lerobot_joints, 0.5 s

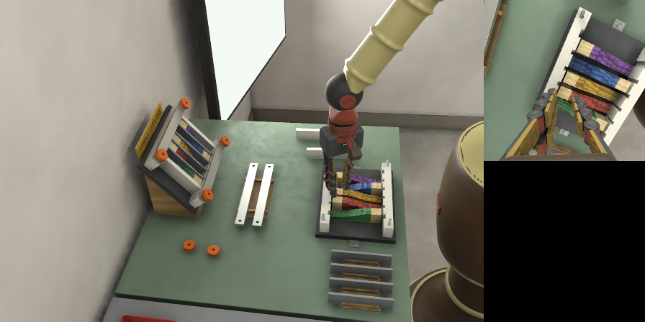R joints -14 2 38 106 -1 34 77, 470 106 100, 1 0 -100, -89 -45 -1, 24. Torso joints 186. Base. Camera 451 1081 1022, 20 -73 -65, -98 -19 -8
{"j1.pos": -13.6, "j2.pos": 1.6, "j3.pos": 37.7, "j4.pos": 106.4, "j5.pos": -0.6, "j6.pos": 33.5, "j7.pos": 77.1, "grip.pos": 18, "t1.pos": 186.1, "forward.pos": 0.0, "left.pos": 0.0, "turn_left.pos": 0.0}

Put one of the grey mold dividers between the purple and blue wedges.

{"j1.pos": -30.9, "j2.pos": 2.2, "j3.pos": 37.4, "j4.pos": 105.7, "j5.pos": -0.3, "j6.pos": 34.4, "j7.pos": 44.1, "grip.pos": 18, "t1.pos": 186.1, "forward.pos": 0.1, "left.pos": 0.0, "turn_left.pos": 0.0}
